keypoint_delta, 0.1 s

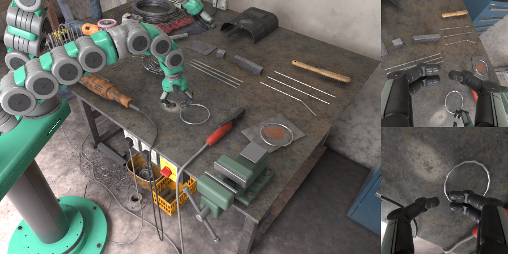R -45 785 914, 9 99 4, 99 -10 8, 16, tips 0 -17 129, 12 16 131, -12 16 131. L 84 564 1129, 65 76 3, 39 -29 -87, 13, tips 0 16 129, 12 -14 131, -12 -15 131. Camera 1716, 0 70 71, 100 0 0

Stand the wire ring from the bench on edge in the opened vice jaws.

R502504501493501499502501500t500501500i500500501m500500500 L500500500502499496498501504t500499500i500500500m500500499
